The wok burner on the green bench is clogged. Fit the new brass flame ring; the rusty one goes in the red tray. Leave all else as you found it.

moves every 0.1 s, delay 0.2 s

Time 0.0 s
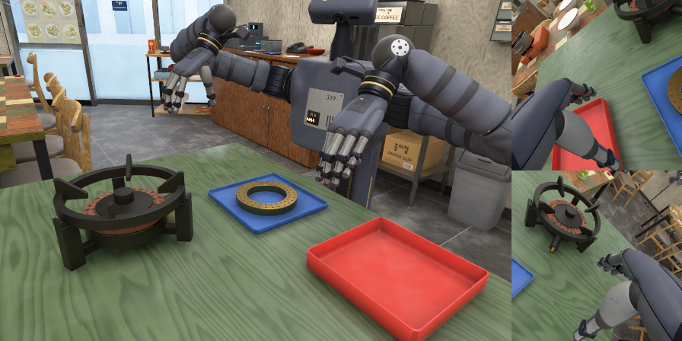C523 R463548461500600500429500429096t515488623i521606624m504606625r487607622l472604602e441524546 L541561398500600500571500571096t515512623i521394624m504394625r487393622l472396602e628550396

hold
R500497500 L500497500
R500491500e500491500 L500491500e500491500
R500483500e500482500 L500483500e501482500
R500476501e500478500 L500476501e500478500
R500473501e501477499 L501473501e497478499
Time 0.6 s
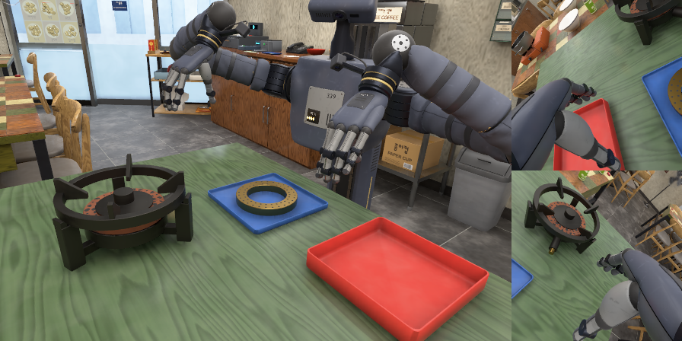C523 R463545461500600500429500429096t515488623i521606624m504606625r487607622l472604602e441522546 L541558398500600500571500571096t515512623i521394624m504394625r487393622l472396602e627549396

R500477500e501478499 L500477500e499479499
R500481500e500480500 L499481500e500480500
R500480500e500480500 L500480500e500480500
R500480500e500480500 L500480500e500480500
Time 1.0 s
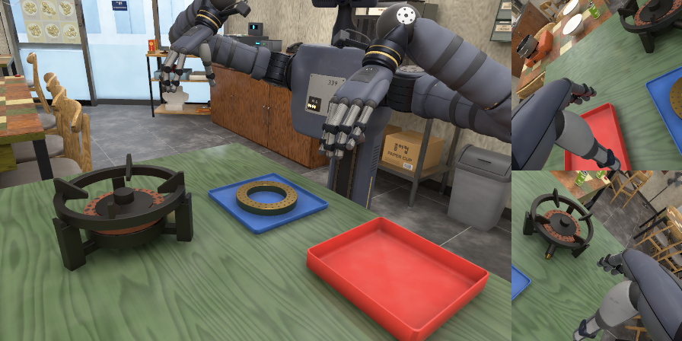C523 R463535461500600500429500429096t515488623i521606624m504606625r487607622l472604602e441512546 L541548398500600500571500571096t515512623i521394624m504394625r487393622l472396602e627539396

R501486500e499483500 L500486500e503482501
Re499491501 Le503490502
hold
R499500500 L500500500
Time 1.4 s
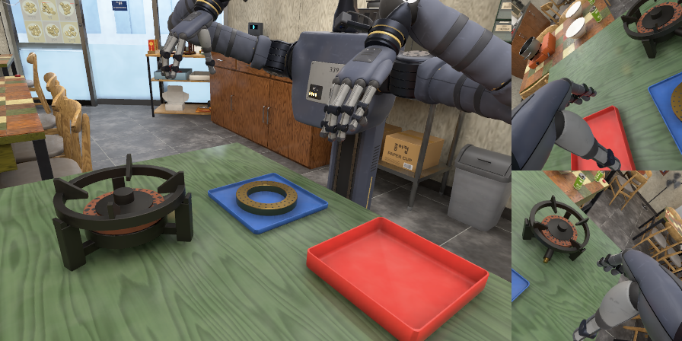C523 R463527461500600500429500429096t515488623i521606624m504606625r487607622l472604602e441504546 L541541398500600500571500571096t515512623i521394624m504394625r487393622l472396602e627531396

hold
hold
B500500502
B502500513
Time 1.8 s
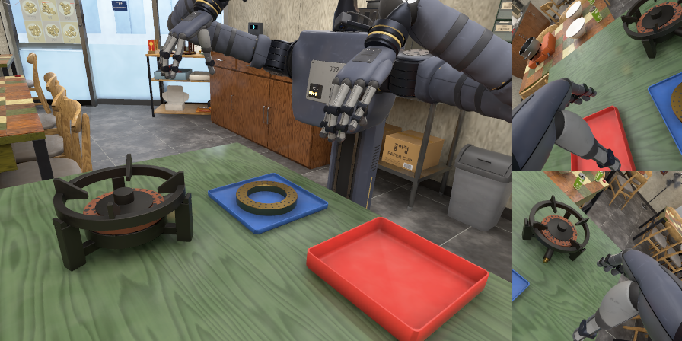C523 R462528461500600500429500429096t515488623i521606624m504606625r487607622l472604602e441503546 L541541398500600500571500571096t515512623i521394624m504394625r487393622l472396602e628530396

B506500530
R501500498 L502500499 B508500543
B508500545
B507500534
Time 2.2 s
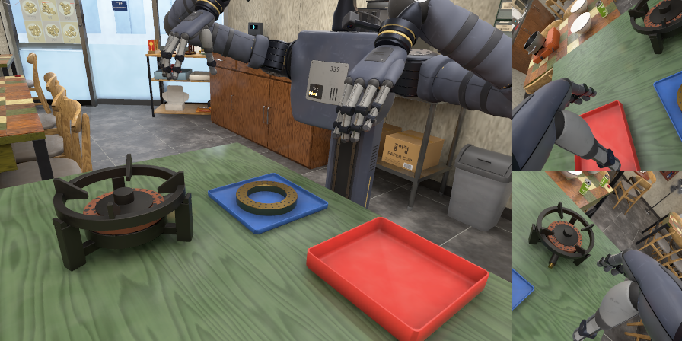C523 R465528454500600500434500425096t515488623i521606624m504606625r487607622l472604602e440503540 L547541396500600500566500575096t515512623i521394624m504394625r487393622l472396602e632530398

L500499501 B503500516
R498500503 L497499502
hold
hold
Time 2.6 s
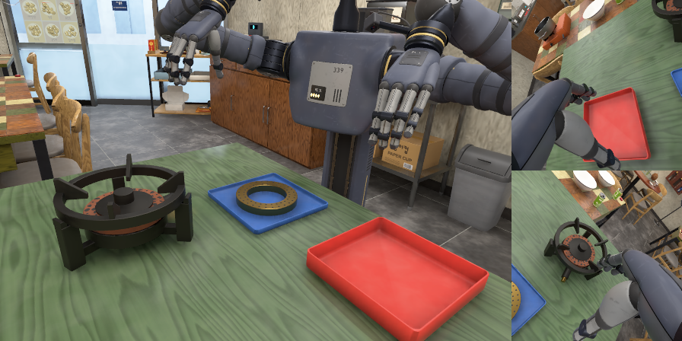C523 R471528443500600500440500420096t515488623i521606624m504606625r487607622l472604602e437503524 L558541392500600500560500580096t515512623i521394624m504394625r487393622l472396602e644530403

hold
hold
hold
hold
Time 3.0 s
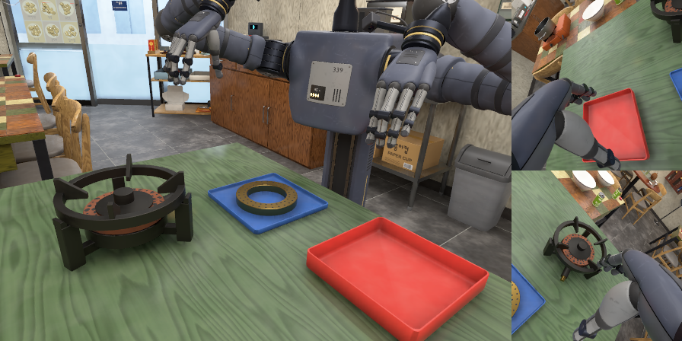C523 R470528444500600500440500420096t515488623i521606624m504606625r487607622l472604602e437503525 L557541393500600500560500580096t515512623i521394624m504394625r487393622l472396602e643530403

R496501498500497501500t500508501i500492501m500492500r500492500l500494503 L493500499499503500500t500492501i500508501m500508500r500508500l500506503
R492503494500494503500t500512501i500488501m500488500r500488500l500491505 L486501497497506499500t500489501i500512501m500512500r500512500l500509505
R487506491499491504500t500511501i500487501m500488500r500488500 L478503495496509498500t500489501i500513501m500512500r500512500
R483507488499488506500t500512500i500489500m500488500r500488500l501494503 L471503494494511498500t500488500i500511500m500512500r500512500l501506503
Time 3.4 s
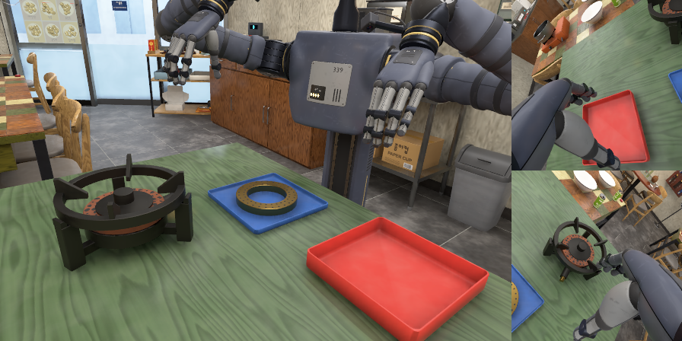C523 R469528443499600500442499418094t515492624i521601625m504602625r488602622l472601604e437504525 L555541392500600499562501578094t515508624i521399625m504398625r488398622l472399604e642530402

R480508486499485507500t500512500i500489500m500488500r500488500l501492503 L464503493493514498500t500488500i500511500m500512500r500512500l501509503
R479509484498483508500t500512500i500489500m500488500r500488500l501490502 L460503492492516498500t500488500i500511500m500512500r500512500l500510502
R477511483498481509500t500512500i500489500m500488500r500488500l500489501 L456504492491518498500t500488500i500511500m500512500r500512500l500511501
R475512482498479509500t500511500i500488500m500488500r500488500l500488500 L454505493491519498500t500489500i500512500m500512500r500512500l500512500
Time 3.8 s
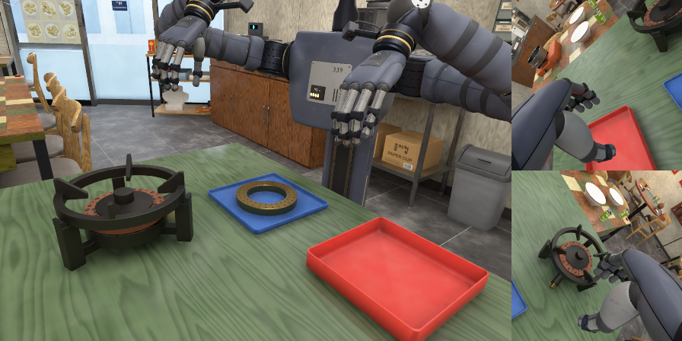C523 R461531438490599498460494408064t515507624i521585626m504586625r488586622l473591608e436508527 L541542390502599489576505565064t515493624i521415626m504414625r488414622l473410609e631532398

R475512481498479510500t500510500i500495500m500495500r500495500l499489500 L453505493491519498500t500490500i500505500m500505500r500505500l500511500
R476512482498479510500t500502500i500495500m500495500r500495500l500495500 L453506493490519498500t500498500i500505500m500505500r500505500l500505500
R477513482498478510500t500502500m500497500l500496500e498510503 L453506493490519498500t500498500m500503500r500503500l500503500
R477514483498478510500m500499500e498509504 L453506494490520498500m500501500
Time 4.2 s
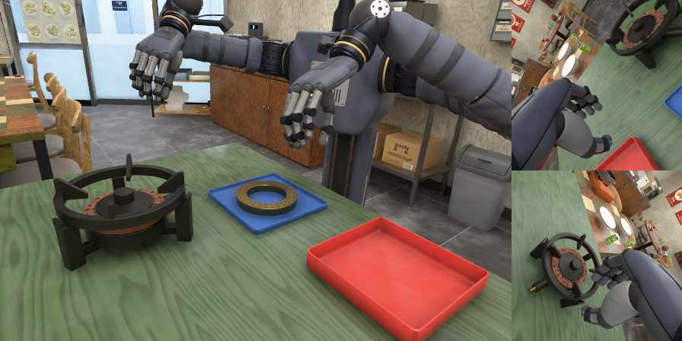C523 R450536430477597491491489401040t515520624i521574626m504575625r488575622l472576609e434514530 L521544387501597476591509540040t515480624i521426626m504425625r488425622l472424609e616534394

R477514483498479510500t501509498i500494499m500498499 L454507494490520498500t500490498i500506499m500502499
R477515484498479510500t500502500i500498500m500499500 L454508493490520498500t500498500i500502500m500501500
R478515484498479510500t500507499i500496499m500497499 L454508493490520498500t500493499i500504499m500503500e470498501
R478516484498479510500t499497501i500503500m500500501 L455509493490520498500t500503501i500497500m500500501
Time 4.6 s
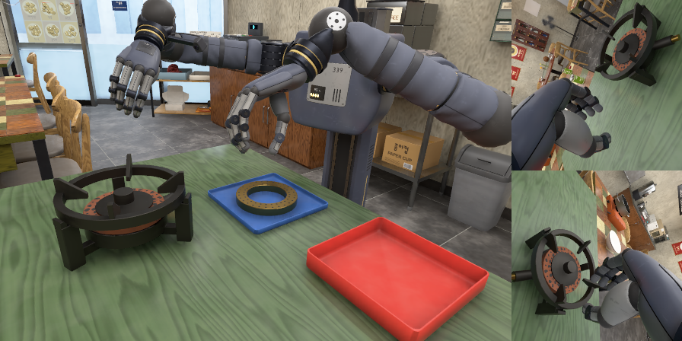C523 R439542422467592481525489404032t516524624i521569625m504572625r488572622l473574609e433519530 L500547385495592462599509509032t515476624i521431625m504428625r488428622l473426609e601535393

R478516485498480509500 L457510493491519498500
R479516486499481509500 L459511494492518498500m500499500
R480516487499483508500 L464511495493515498500
R482514489498486507500 L469511495494512499500
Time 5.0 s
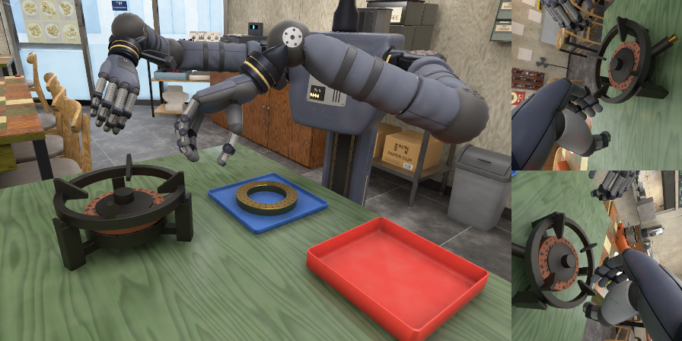C523 R428549416462587468555493417033t515523624i521571625m504572626r488572622l473574609e433524527 L480551382485587452598505479033t515477624i521429625m504429626r488428622l473426609e586535395

R485512491499489506500 L475510496495509500500
R487510492499491504500 L480508497496507500500
R491508493500494503500 L485506497498505500500
R493506495500496502500 L489505498499503500500
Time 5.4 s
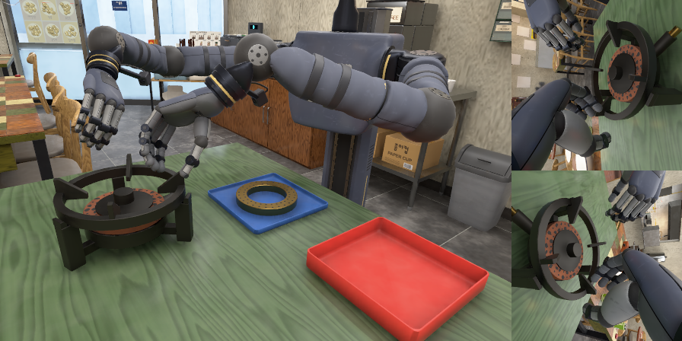C523 R420555411462583460571498429034t515522625i521571625m504572626r488572622l473574609e434529522 L466556381478583448593501462034t515477625i521429625m504429625r488428622l473426609e575536399

R497503498
hold
L501499500
hold
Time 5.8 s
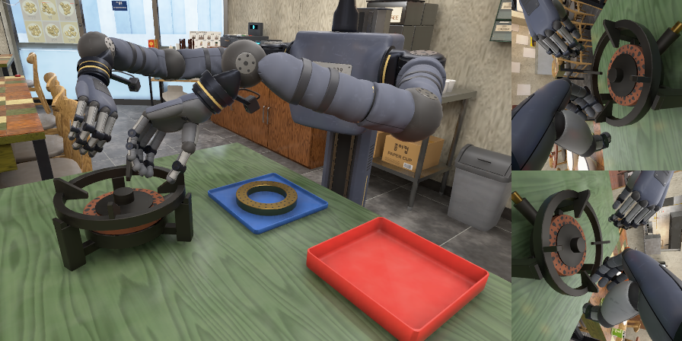C523 R418558409462582457574499433035t515522625i521571625m504572626r488572622l473574609e435531518 L462558380477582448591500459034t515477625i521429625m504429625r488428622l473426609e570536401

R500501500 L500501500
R499506500 L500507500
R500513500 L500513500
R500519500e500507503 L500519499
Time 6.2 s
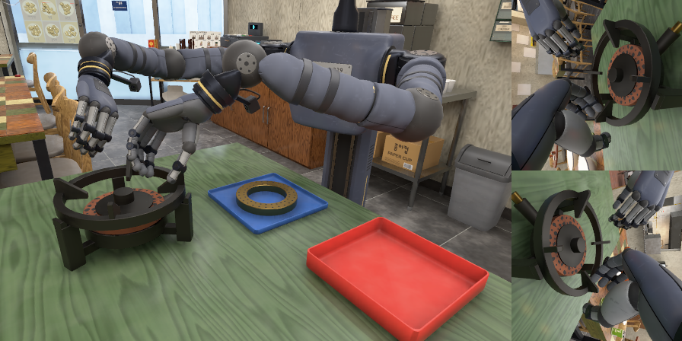C523 R418558409462582457574500433035t515522625i521571625m504572626r488572622l473574609e435531518 L462558380476582448591500459034t515477625i521429625m504429625r488428622l473426609e571536401

R500524500e500508504 L500523500
R500523500 L500523500
R501521500t500505500i500497500m500495499r500496500l500496500 L500521500t500495500i500503500m500504500r500504500l500504500
R500515499t500512500i500489500m500488499r500488500l500488500 L500515500t500488500i500511500m500512500r500512500l500512500
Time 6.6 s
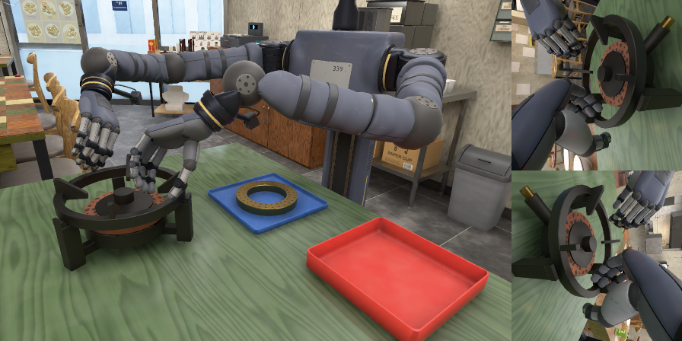C523 R418567409462582458574500433035t515522625i521571625m504572626r488572622l473574609e435534519 L462567380477582448591500459034t515477625i521429625m504429625r488428622l473426609e571540401

R500511500i500489500 L501511501i500511500
Rt501504499i500499500m500499500r500494500l500495500 L501505500t500495500i500505500m500506500r500505500l500505500
Rt501511496i500496498m500498499r500497500l500498500 L500502500r500504500l500505500
Rt502514495i500495498m500497498 Lt501494498i500502499m500502499r500504500l500504500
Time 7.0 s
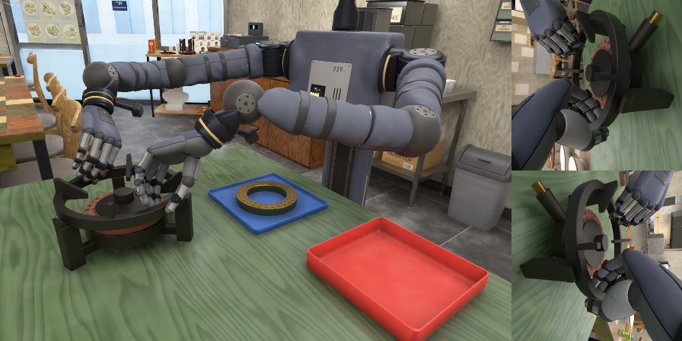C523 R418573409462582457574500433015t515532625i521562625m504562625r488562622l472563609e436538519 L462573380477582448591500459015t515468625i521438625m504438626r488439622l472436609e572544401

R500501500t502516495i500491498m500494499r500497500l500497500 L500500500t501486495i500507498m500504498
Rt502516494i499493498m500493498 Lt503476490i499512496m500507497
Rt502516494m500492498 Lt503473488i499512495m500509496
Rt502520492i499492497m500492497
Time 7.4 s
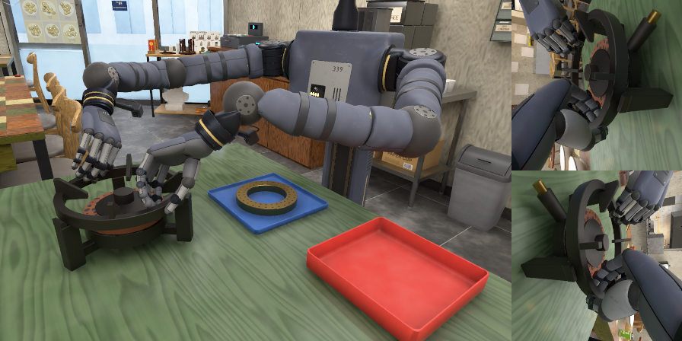C523 R418573409462582457574500433011t515536623i521560624m504563625r488559622l472561609e436538520 L462573380477582448591500459011t515466624i521441624m504438625r488443622l472440609e572544401

Rt503523491i500491497m501491497 Lt503474489i500512496m501511496r500501500l500501500
Rt503525489i500489496m501491496
hold
R501499499t503526489i500488496m500489496r500498500l500498500 L499498501
R501495499 L499494501
R501489500 L499488501
R501480503 L499479505
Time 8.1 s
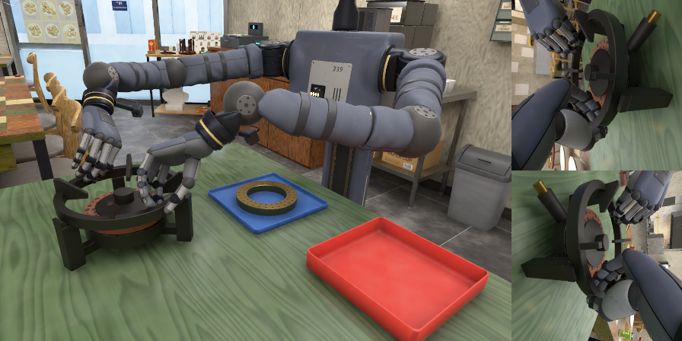C523 R418573409462582457574500433009t515537623i521559624m504563625r488558622l472560609e436538520 L462573380477582448591500459009t515465624i521442624m505439626r488444622l472441609e572544401

R501472509 L500473511
R502473521499500501500 L501472525
R502478533 L501477536499499501500
R501484542499499500500e490494541 L499484544
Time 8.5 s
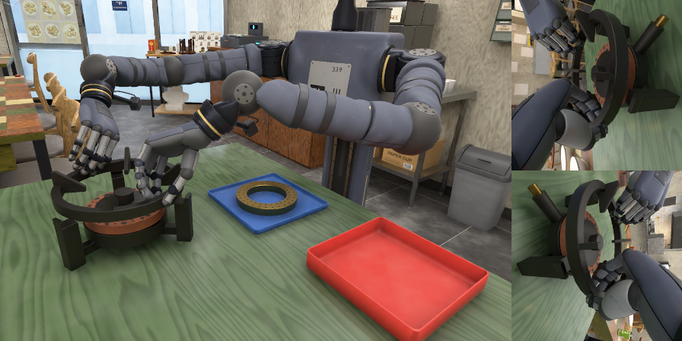C523 R417568410462582458574500433009t516537623i522559625m504563626r488556622l472558609e435535521 L462568381477582448591500459009t516465624i521442624m505439626r488444622l472441609e572542401

R500489547e492495546 L499489550500499500500e494496501
R500493550e495498548 L499492554500499500500e493496502
R500494551500499500500e498498549 L500493554e489498504
R501496551e501497549 L500495555500498500500e486500506
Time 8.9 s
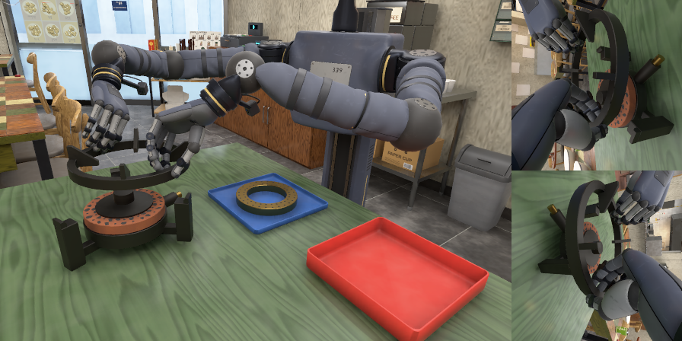C523 R418562427462582457575500434009t516537624i522559625m504563626r488556622l472558609e432533538 L463563398478582448592499460009t516465624i521442624m505439626r488444622l472441609e571540401

R501496551500499499500e504497548 L500495554e483500508
R500497551e507496548 L500496554e482500509
R500498551500499500500e510494547 L500498554500499501500e479500511
R500503550 L500503553e477501513
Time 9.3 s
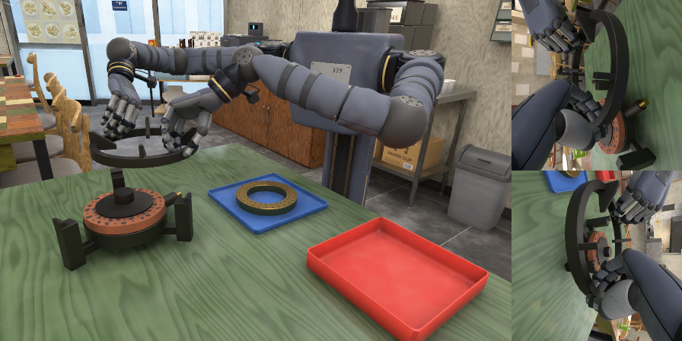C523 R418562449463582457576500435009t516537624i522559625m504563626r488556622l472558609e433533559 L463562420479582447592499462009t516465624i521443624m505439626r488444622l472441609e566540404

R500510547500499500500 L500510550499499500500
R501522540 L500521543499498500500
R501531531 L500531534
R501536520 L501535521
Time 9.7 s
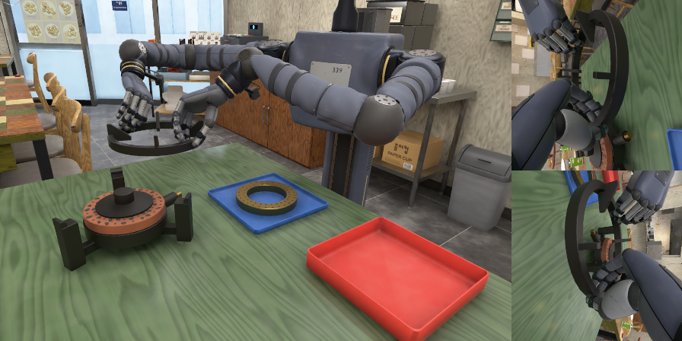C523 R418565470463582456577500436009t516537624i522559625m504563626r488556622l472558609e440530579 L464565442479582447593499462009t516465624i521442624m505439626r488444622l472441609e557542409

R502535510 L501534512
R503531504500500500500 L501531505
R502527502 L501527503
R502522501 L501521502
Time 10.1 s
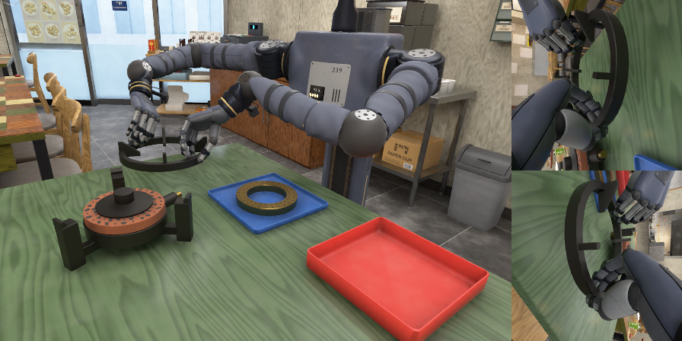C523 R418581479464582456577500437009t516537624i522559625m504563626r488556622l472558609e444529586 L464581452480582446593499464009t516465624i521443624m505439626r488444622l472441609e554551414

R502517501 L501517501
R503512501 L501511501
R503507500 L501507501
R502502500
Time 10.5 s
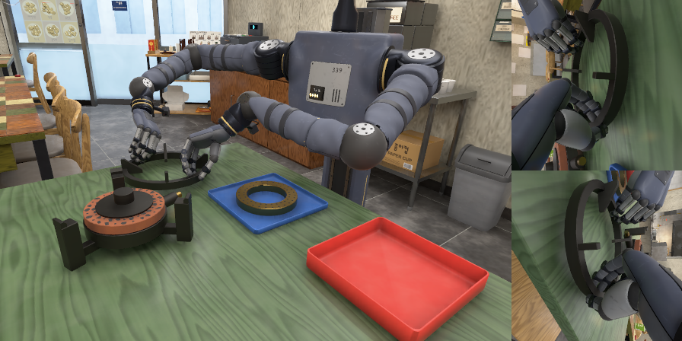C523 R418592480464582456577500437009t516537624i522559625m504563626r488556622l472558609e443531585 L464592453480582446593499464009t516465624i521442624m505439626r488444622l472441609e556557415

L501499502
hold
hold
R502503500t501514495i499494498m500494498 L501501501t501486496i500506498m500505498
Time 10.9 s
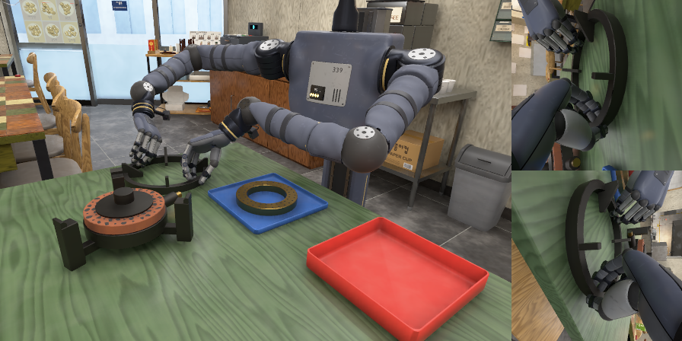C523 R418594480464582456577500437009t515537624i522559625m504563626r488556622l472558609e443532585 L464594453479582446593500464009t516465624i521443624m505439626r488444622l472441609e556558416

Rt501500500i500499500m500499500 L500502501t501500500i500501500m500501500
Rt500499500i500502500m500502500r500502500l500502500 Lt500501500i500498500m500499500r500498500l500498500
Rt500498500i501503500m500503500r500503500l500503500 L501502500t500502500i500497500m500497500r500497500l500497500
Rt500498500i500505500m500505500r500505500l500505500 Lt500502499i500495500m500496500r500495500l500495500
Rt501491500i500510501m500508500r500511500l500508500 Lt500508500i500490501m500492500r500488500l500492500
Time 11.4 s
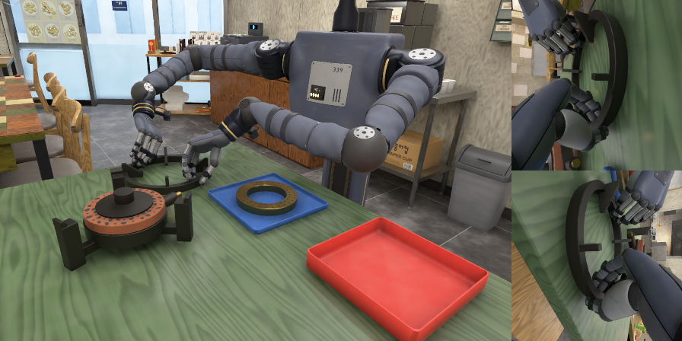C523 R419594480463582456577500436013t515533624i521559624m504563626r488557622l472559609e443532585 L464594453479582446593500464013t515468624i521442624m505438626r488443622l472441609e556558416

Rt501490500i500513502m500504500r500511500l500509500 Lt500508500i500487501m500494499r500491500l500491500
R500501500t500493500i500514501l500508500 L500500500i500486501r500492500l500492500
R499497500i500512501 L500496499t500502500i500488501
R499491500m500499499 L500490499i500492501m499500500e498491497
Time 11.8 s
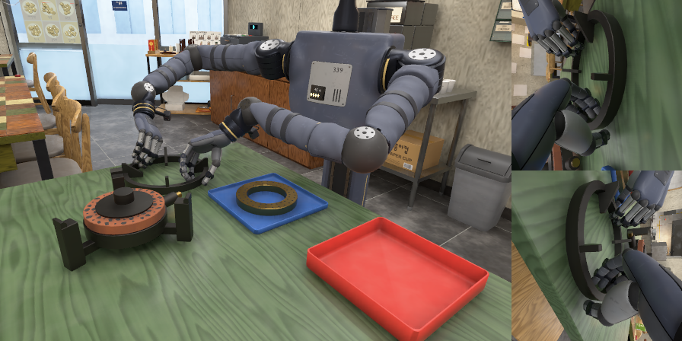C523 R419594480464582456577500436029t515525624i521567625m504570626r488568622l472568609e443532585 L465594453479582446593500464027t515475624i521434624m505431625r488432622l472431609e556559416

R500483500i500499500 L500483500i500501500
R501478501i500494500 L501478501i500505500
R500478501i500493500 L501478500i500506500
R499480500 L500480499
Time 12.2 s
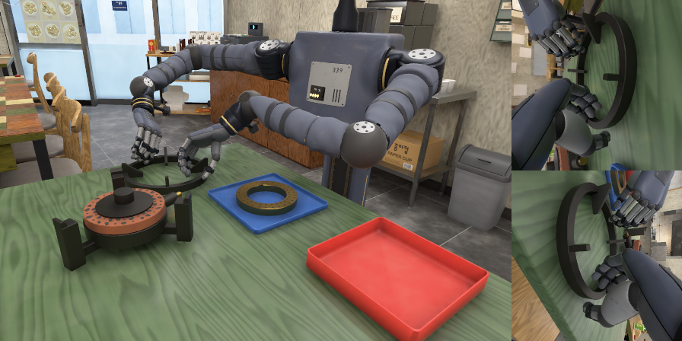C523 R419589479464582456577500437033t515524624i521575625m504569625r488570622l472572609e443531585 L464589453479582446593500464033t515476624i521426625m504430625r488430622l472428609e555556415

R500484500 L500483499
R500487500 L500487500
R500492500 L500493501
L500497500
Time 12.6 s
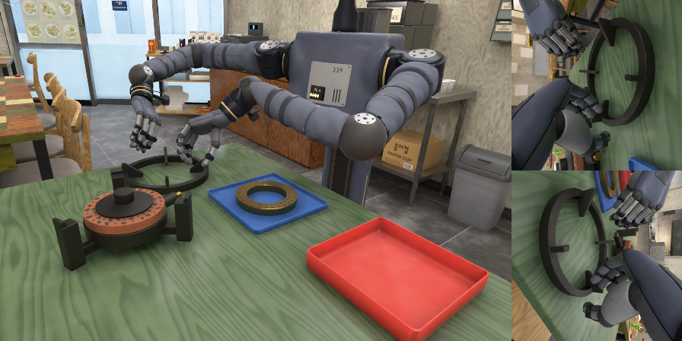C523 R419581480464582456577500436031t515524624i521569625m504569625r488570622l472572609e444530586 L464581453479582446593500464030t515476624i521430625m504430625r488430622l472428609e554551414

hold
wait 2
Lt500504501i500495501m500504498r500501499
Lt499515502i498483502m501516487r501513493l501505499
Lt500527501i496472500m502526467r502526476l504521489
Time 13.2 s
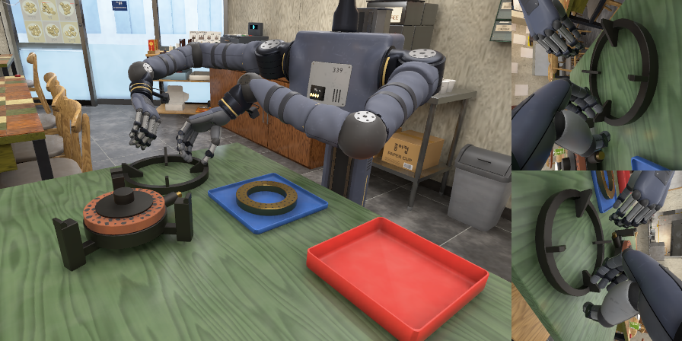C523 R418580480464582456577500436031t515524624i521569625m504569625r488570622l472572609e444529587 L464580453480582446593499464030t515476624i521430625m504430625r488430622l472428609e554550414

Lt500531498i495472497m502519461r502529456l508533468
Lt501523497i496481497m501509469r503517457l506527458
Lm501501481r501504472l503511465
Li499496499r499499487l500499483
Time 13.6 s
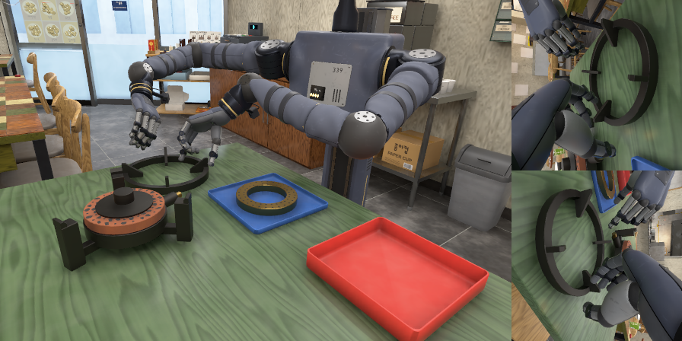C523 R418580480464582456577500436031t515524624i521569625m504569625r488570622l472572609e444529587 L464580453480582446593500464055t515500626i517404626m505455594r489456597l476451597e554550414

Li500499500m500500495r500499495l500499495
Lr500499497l500500498
Ri500501500 Ll500500498
Rt500494502i499509502m501494497r500497498 Ll500500498
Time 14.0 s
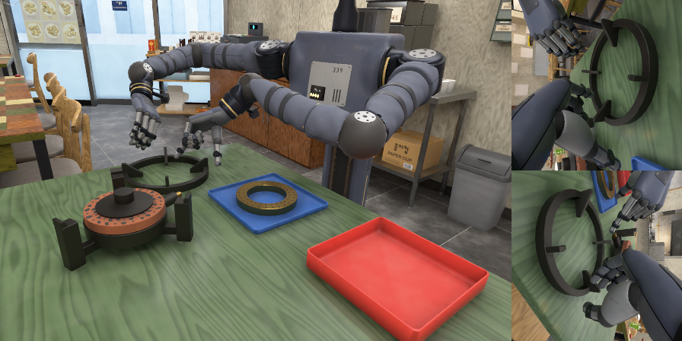C523 R418580480464582456577500436031t515524624i521569625m504569625r488570622l472572609e444529587 L464580453480582446593499464072t515512623i515394624m506456575r490460567l479461563e554550414

Rt500482502i497521502m501480481r501483489l502490497
Rt500474500i495530499m502477465r502471470l505475485 Ll500500499
Rt500471497i495527496m502484461r502474452l507467463
Rm502494469r502488458l505479455
Rm500497486r501498478
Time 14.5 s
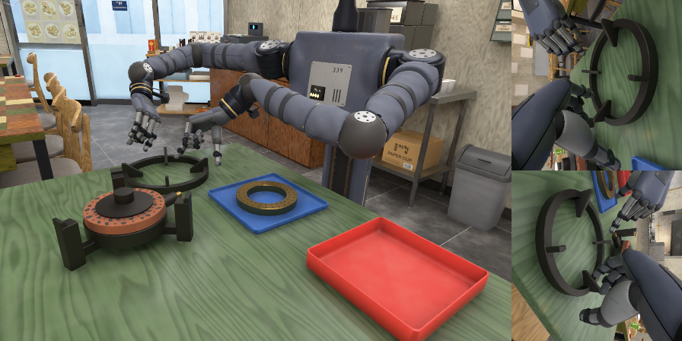C523 R418580480464582456577500436047t515508626i518589627m505550606r488552609l474560605e444529587 L464580453480582446593499464072t515512623i515394624m506456575r490460566l479461560e554550414

Rm500498493r500501493l500500488
Rm500500497r500501497l500500498
Rr500500498l500500499
Rr500500498l500501498
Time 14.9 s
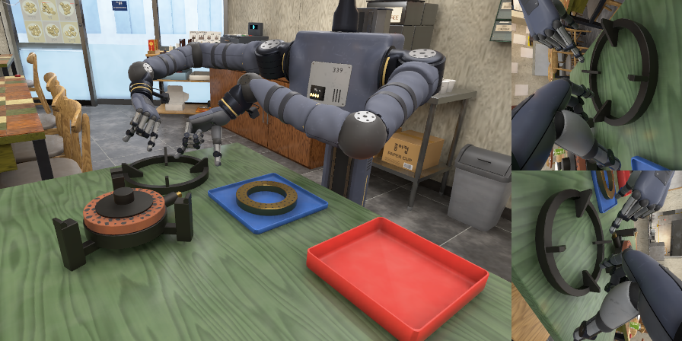C523 R418580480464582456577500436071t515489623i515606624m506543577r490539569l479538561e444529587 L464580453480582446593499464072t515512623i515394624m506456575r490460566l478461560e554550414

R501500499t500510501i500489502 L500500499501500501500t500496501i500505501
R501498494500503497500t500517501i500482502 L499499495503497501500t500489502i500511502
R502497488500508494500i500483501 L497497491505494502500t500489501i500512501
R502495483500512492500t500513500i500488500 L495495486506492504500t500487500i500513500
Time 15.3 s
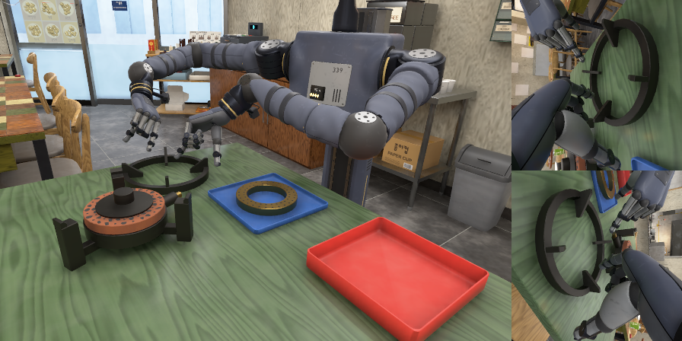C523 R419580479464582456577500436063t515494624i515600625m506544574r490540566l479539560e444529586 L464580453479582447593501464068t515510624i515398625m506456575r490460566l478461560e554551414

R502494478500515490500t500505500i500497500 L493495482508489505500t500490500i500512500
R503492473499518487500t501517499i501486499m500500498r500501498l500500498 L492494477511487505500t500489500i500510500
R503492470499521485500t500505500i500496500m500499500r500501500l500500499e491503480 L491492474512485506500t500494500
R502492469500523484500t501515499i501486499m500500498r500500499l500500498 L490491471513483507500t500496500
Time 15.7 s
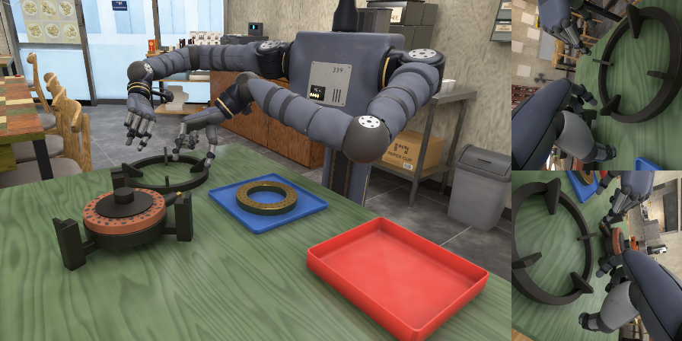C523 R419578471468587462562489422041t515508624i515585625m506544574r490540566l479539560e441531582 L461578446482587454597509479045t515495625i515414625m506456575r490460566l478461560e555552414

R501490469500524483500t499496500i499504500m500500501r500500501l500500501 L489491469514482508500t500497500e502503500
R501491470500524483500t500495500 L489491468514482508500t500496500i500506500m500500499r500500499l500500499e502503500
R501491470500524483500 L489491469514482508500t500498500i500501500r500501500e500503501
R501492471499524483500 L490492469514482508500t500496500i500505500r500500499
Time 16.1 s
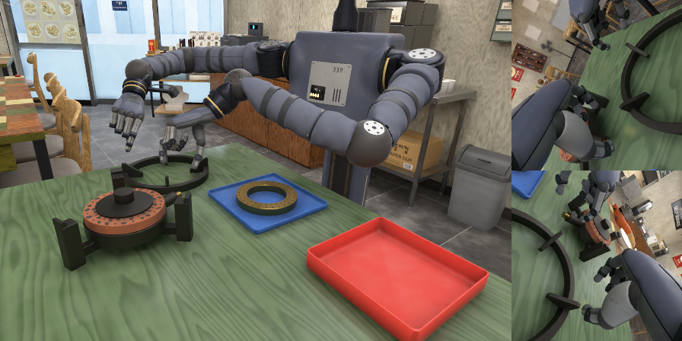C523 R420574458479593471528477407027t515518624i515577625m506544573r490540565l478539559e437533573 L456574434483594469598520507037t515489625i515418625m506456575r490460566l478461560e557555414

R501491472499523484500 L490491468514481508500t500501500i500497500r500500501l501500500
R501491472500523484500 L490491469514481508500t500501500
R501492473500524483500 L490492469514482508500
R501492474500524483500 L491492468514482508500
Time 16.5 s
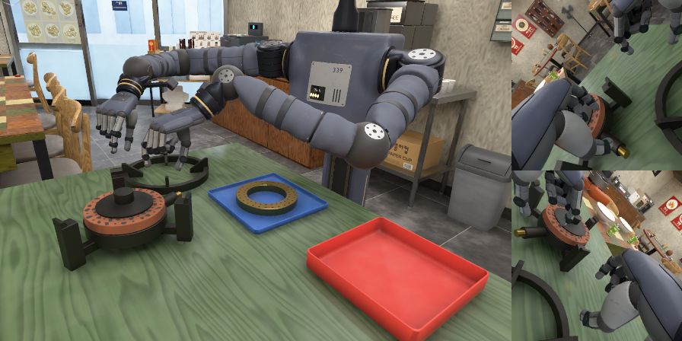C523 R420571445493596474488474404036t515512624i515581625m506544574r490541566l478539559e434534562 L451571421480597486589524539033t515487625i515421625m506456574r490460566l479461559e556556414

R501491475500524484500 L491491468514482508500
R502492476500523484500 L491492471513483508500
R502493477499522484500e500497473 L492493473512484507500e495487499
R502493480499521486500 L493494476511486506500e497483496
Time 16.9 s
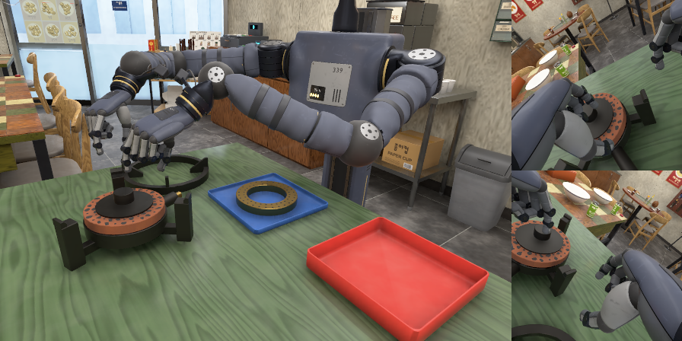C523 R420567434508596473449481416036t515512624i515581625m506544574r490541566l478539559e432535549 L446567408471596501572521567035t515488625i515419625m506456574r490460566l479461559e553555417

R503494483500518488500 L495494478509488505500e497483496
R503495486500515489500 L496495483508490504500e497485497
R502495489500512492500 L497496486506491504500e497485496
R502497492500509494500 L497497490504494503500e499489497
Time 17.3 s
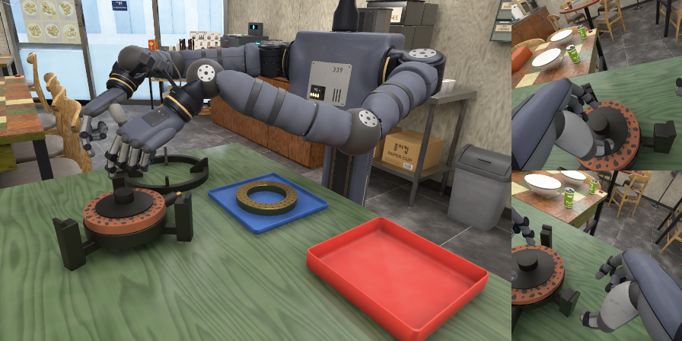C523 R421565425520593468424494435036t515512624i515581625m506544574r490541566l478539559e432534538 L442565398463592510555513582035t515488625i515419625m506456574r490460566l479461559e551549416

R502498494500506496500 L498498492503496502500e499493499
Le499497500
hold
R500500501500500500500 L500499501500500500500
